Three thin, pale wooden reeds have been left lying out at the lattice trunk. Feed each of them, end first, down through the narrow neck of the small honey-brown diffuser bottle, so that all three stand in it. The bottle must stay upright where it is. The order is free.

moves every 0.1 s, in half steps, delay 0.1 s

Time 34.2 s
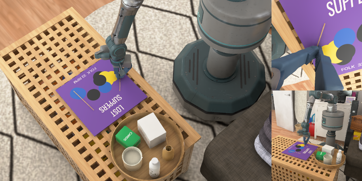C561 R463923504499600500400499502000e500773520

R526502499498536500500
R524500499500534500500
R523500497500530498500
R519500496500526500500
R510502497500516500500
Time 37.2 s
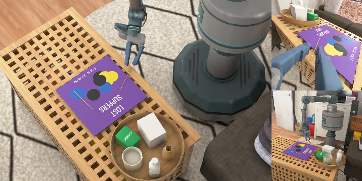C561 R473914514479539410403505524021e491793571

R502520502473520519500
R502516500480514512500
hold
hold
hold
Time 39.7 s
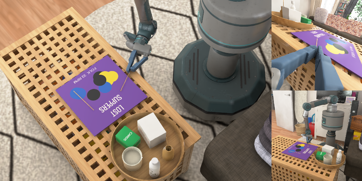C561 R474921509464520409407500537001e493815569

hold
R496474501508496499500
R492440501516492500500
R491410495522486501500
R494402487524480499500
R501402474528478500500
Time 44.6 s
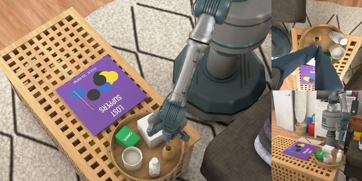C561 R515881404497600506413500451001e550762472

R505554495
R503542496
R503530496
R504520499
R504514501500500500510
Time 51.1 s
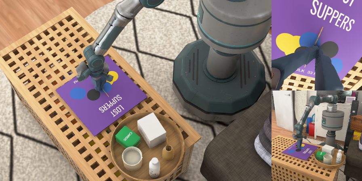C561 R439923490498600498429498430000e499789518

R534500531
R523500523
R516500516
R511502509
hold
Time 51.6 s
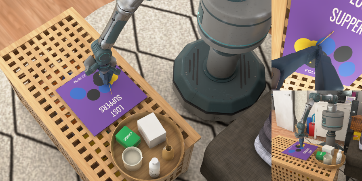C561 R447923498500600500429500430000e499782520

hold
R502500502
R504500503500502500500
R506500503500514500500
R506500503500526500500
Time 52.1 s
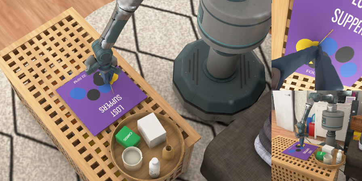C561 R448923498500600500428500430000e499782520

R505500505500532500500
R505500505498532500500
R507500505498532500500
R507500505500532500500
R505500505500532500500
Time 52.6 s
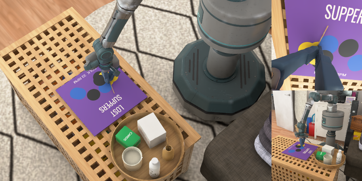C561 R449923499500600500412500453000e499781520

R509500505500530500500
R523500509500518500500
R537500513500506500500
R541500513500510500500
R541500511500520500500
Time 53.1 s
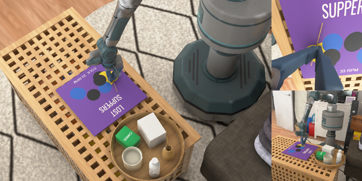C561 R454923501500600500404500472000e499778520

R535502511500528500500
R529500508500534500500
R526500503500536500500
R528502502500536500500
R526502501500536498500
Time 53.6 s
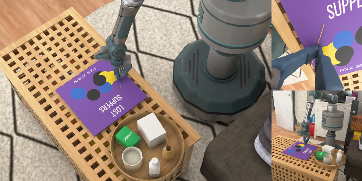C561 R463923503499600500400499499000e500773520

R526500499500536498500
R527500497500536500500
R525500495500536500500
R523500495500532500500
R519500494500528500500
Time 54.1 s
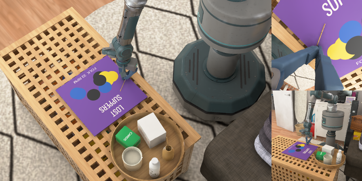C561 R470923503500600500406500533000e502771517

R512502498500516500500
hold
hold
hold
hold
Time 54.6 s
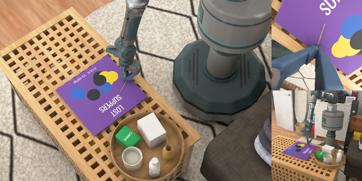C561 R472923502500600500411499545000e502770516

R502492502490500499500
R502482502480500497500
R497478506476498497500
R499480504476498497500
R501480506474498497500
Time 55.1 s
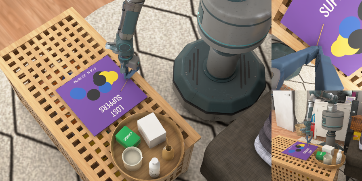C561 R472920502501599489411506544000e501767522

R501478506470496498500
R501476508466496500500
R503478510464494499510
R505480511464494501508
R507484511463494505514
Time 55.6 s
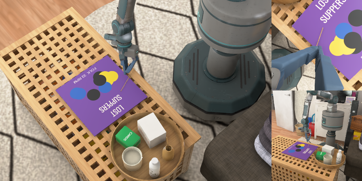C561 R472914504504592462410520538000e497764536

R506486513464494509500
R508490515466496510510
R508494515466498512500
R508498515466500516500
R508502513469502520500
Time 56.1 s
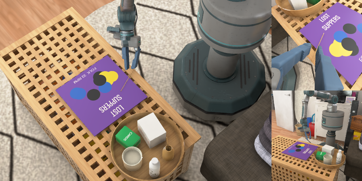C561 R474910507500576435407523527019e493769551

R510504513471504520500
R508508513471508520500
R507510511473510523500
R507514509475512523500
R505514507475514523500
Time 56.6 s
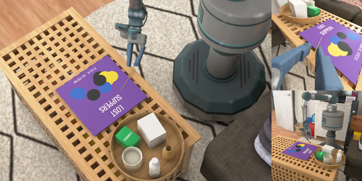C561 R476911510483554417404512527019e491783564

R505516507475516521500
R505518505475518521500
R504520503475520519500
R502518500478518517500
R502512500486512512500
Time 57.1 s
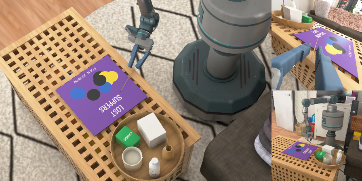C561 R477916512462528412408502540019e491804570

hold
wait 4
R500502500
hold
hold
R500516484
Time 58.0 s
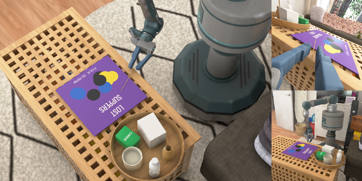C561 R477917512456521413411499545019e493811570

R500528472
R501526476498502500500
R499516492
R500510498
R500510498502500500481
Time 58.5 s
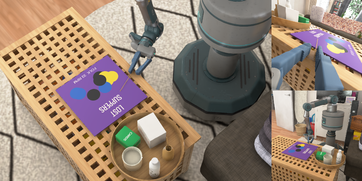C561 R476921508455520413411500546019e493815565

hold
hold
hold
hold
hold
